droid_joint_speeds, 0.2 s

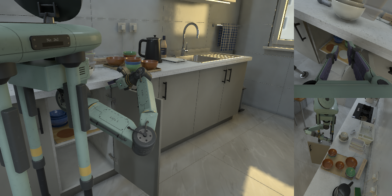R joints 95 67 -67 133 -44 72 -56, 532 25 819, 11 92 -37, 98 -3 20, 25. Torso joints 433. Base. Camera -392 -631 1150, 86 39 -34, 42 -91 2

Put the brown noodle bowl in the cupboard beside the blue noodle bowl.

[-0.57, 0.71, 0.32, -0.34, 0.04, -0.20, 0.32, 0.79, 0.002, 0.000, 0.000, 0.00]
